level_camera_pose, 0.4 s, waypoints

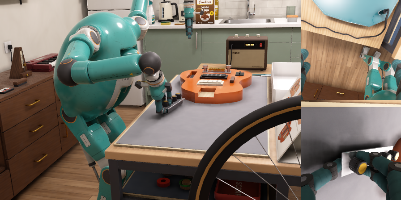R 34 427 1321, 20 80 56, 27 -60 76, 18, tips 0 -17 145, 12 17 145, -12 18 145. L 204 280 2151, 0 100 0, -8 0 -100, 126, tips 0 75 145, 12 -74 147, -12 -74 147. Base. Camera 1324, -1 29 96, 100 4 0
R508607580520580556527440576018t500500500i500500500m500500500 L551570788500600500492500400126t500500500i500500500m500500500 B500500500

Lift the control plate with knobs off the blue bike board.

R508607580520580557526440575003t500513496i500490497m500487495
